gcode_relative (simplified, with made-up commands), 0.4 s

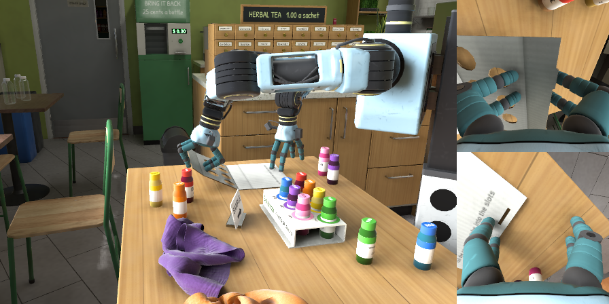R 362 -101 18, -2 -6 -100, -20 -98 6, 112, tips 18 -66 131, 19 66 131, -19 66 131, -19 -66 131. L 536 198 51, 22 19 -96, 74 61 29, 39, tips 19 29 113, 19 -27 111, -19 -26 111, -19 28 113. Base. Camera -75 1094 436, 47 -83 -29, -87 -49 0

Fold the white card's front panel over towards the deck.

T1 G91 G1 X0.0 Y0.1 Z0.4 A0.0 B0.0 C0.0 S111.5
T2 G91 G1 X-7.6 Y-7.0 Z-10.2 A10.2 B-12.7 C-1.4 S38.6
T2 M100 (thumb) 0.0 -1.7 -2.4
T2 M100 (middle) 0.0 -1.4 0.1
